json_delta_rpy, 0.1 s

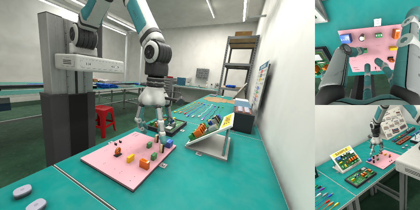R 613 -117 84, 0 1 -100, -86 -51 0, 39, tips 0 -27 146, 109 -35 132, 16 22 147, -16 22 147, -113 -37 129. Base. Camera 850 -523 275, -47 86 -22, 86 50 9

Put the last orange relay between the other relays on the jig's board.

{"arm": {"position": {"x": 8.8, "y": -21.5, "z": -5.6}, "rotation": {"roll": -0.1, "pitch": -0.1, "yaw": -6.3}, "grip": 0.24}}
